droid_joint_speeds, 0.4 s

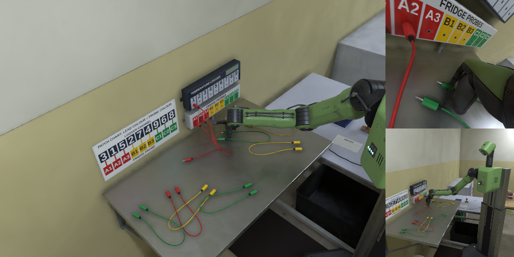R joints 14 40 81 -95 91, 461 -547 -5, 6 -4 -100, -18 -98 3, 1, tips 18 35 105, 18 58 107, 7 44 66, -10 41 58. Torso joints 774. Base. Camera 651 602 1030, -2 -76 -65, -99 9 -8

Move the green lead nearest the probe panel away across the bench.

[0.06, 0.14, 0.25, -0.32, -0.06, 1.00, 0.003, 0.017, -0.012, 0.006, -0.015, -0.011, 0.000, 0.003, -0.004, 0.000, 0.003, -0.002, 0.000, 0.000, 0.000, 0.000]
